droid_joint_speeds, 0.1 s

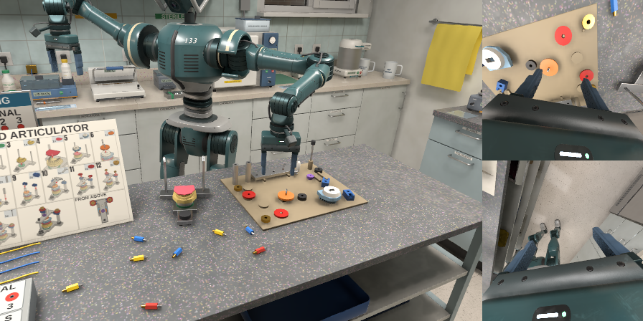R joints -23 123 37 114 -58 86 -140, 375 -300 341, 0 0 -100, 0 -100 0, 110. L joints 71 88 -82 98 -92 80 33, 370 504 124, -1 0 -100, 38 -93 0, 76. Torso joints 502. Base. Camera 1288 764 600, -83 -35 -43, -40 92 3

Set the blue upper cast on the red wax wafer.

[0.00, 0.00, 0.00, 0.00, 0.00, 0.00, 0.00, 0.00, -0.15, 0.42, -0.02, -0.34, 0.20, -0.19, -2.44, 0.31, 0.000, 0.000, 0.000, 0.00]
